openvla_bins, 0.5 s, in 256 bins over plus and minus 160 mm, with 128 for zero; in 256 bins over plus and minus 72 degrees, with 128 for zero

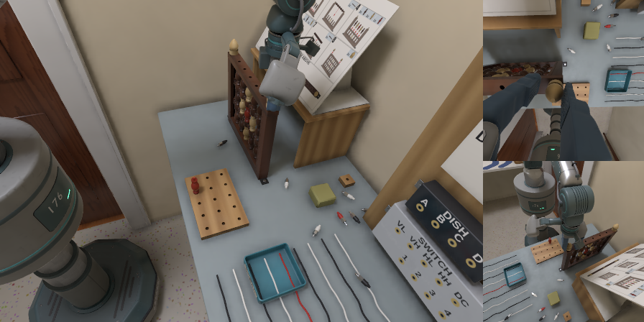R 77 -137 660, -4 68 74, 3 74 -68, 40. Camera 690, 4 -67 -74

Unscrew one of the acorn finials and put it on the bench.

119 127 128 125 176 180 113
